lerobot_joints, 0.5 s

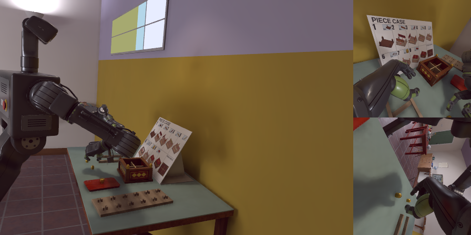R joints 56 30 -87 101 -75 42 60, 350 69 54, 33 63 -71, -88 47 0, 18, tips 15 24 124, 15 70 125, 6 43 73, -10 40 66, -22 39 60. L joints 54 44 -60 79 115 -54 -8, 513 119 138, -38 -60 -70, -83 56 -3, 34, tips 15 -22 125, 23 -71 126, 6 -71 126, -10 -40 66, -22 -39 60. Torso joints 455. Base. Camera -259 -1228 535, 66 73 -15, 75 -66 10
{"right_j1.pos": 56.3, "right_j2.pos": 30.4, "right_j3.pos": -87.3, "right_j4.pos": 101.2, "right_j5.pos": -74.9, "right_j6.pos": 42.3, "right_j7.pos": 60.2, "right_grip.pos": 18, "right_thumb_x.pos": 15.4, "right_thumb_y.pos": 23.8, "right_thumb_z.pos": 124.1, "right_index_x.pos": 15.1, "right_index_y.pos": 70.1, "right_index_z.pos": 125.4, "right_middle_x.pos": 6.3, "right_middle_y.pos": 43.0, "right_middle_z.pos": 73.5, "right_ring_x.pos": -10.0, "right_ring_y.pos": 40.1, "right_ring_z.pos": 66.1, "right_little_x.pos": -21.6, "right_little_y.pos": 39.4, "right_little_z.pos": 59.9, "left_j1.pos": 53.9, "left_j2.pos": 44.2, "left_j3.pos": -60.0, "left_j4.pos": 79.4, "left_j5.pos": 114.9, "left_j6.pos": -54.4, "left_j7.pos": -7.6, "left_grip.pos": 35, "left_thumb_x.pos": 14.9, "left_thumb_y.pos": -22.2, "left_thumb_z.pos": 124.7, "left_index_x.pos": 23.4, "left_index_y.pos": -71.4, "left_index_z.pos": 125.5, "left_middle_x.pos": 5.9, "left_middle_y.pos": -71.1, "left_middle_z.pos": 125.7, "left_ring_x.pos": -9.6, "left_ring_y.pos": -39.9, "left_ring_z.pos": 66.5, "left_little_x.pos": -21.6, "left_little_y.pos": -38.8, "left_little_z.pos": 59.6, "t1.pos": 454.7, "forward.pos": 0.0, "left.pos": 0.0, "turn_left.pos": 0.0}

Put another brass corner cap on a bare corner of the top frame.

{"right_j1.pos": 54.7, "right_j2.pos": 30.4, "right_j3.pos": -87.7, "right_j4.pos": 100.2, "right_j5.pos": -75.1, "right_j6.pos": 41.9, "right_j7.pos": 57.7, "right_grip.pos": 18, "right_thumb_x.pos": 15.3, "right_thumb_y.pos": 23.8, "right_thumb_z.pos": 124.0, "right_index_x.pos": 15.1, "right_index_y.pos": 69.7, "right_index_z.pos": 125.4, "right_middle_x.pos": 6.2, "right_middle_y.pos": 43.1, "right_middle_z.pos": 73.8, "right_ring_x.pos": -10.0, "right_ring_y.pos": 40.1, "right_ring_z.pos": 65.8, "right_little_x.pos": -21.4, "right_little_y.pos": 39.4, "right_little_z.pos": 59.9, "left_j1.pos": 53.9, "left_j2.pos": 44.2, "left_j3.pos": -60.0, "left_j4.pos": 79.4, "left_j5.pos": 114.9, "left_j6.pos": -54.5, "left_j7.pos": -7.6, "left_grip.pos": 36, "left_thumb_x.pos": 15.0, "left_thumb_y.pos": -21.5, "left_thumb_z.pos": 124.4, "left_index_x.pos": 23.0, "left_index_y.pos": -71.3, "left_index_z.pos": 125.5, "left_middle_x.pos": 5.5, "left_middle_y.pos": -71.2, "left_middle_z.pos": 125.7, "left_ring_x.pos": -9.6, "left_ring_y.pos": -39.9, "left_ring_z.pos": 66.4, "left_little_x.pos": -21.5, "left_little_y.pos": -38.7, "left_little_z.pos": 59.6, "t1.pos": 454.7, "forward.pos": 0.0, "left.pos": 0.0, "turn_left.pos": 0.0}
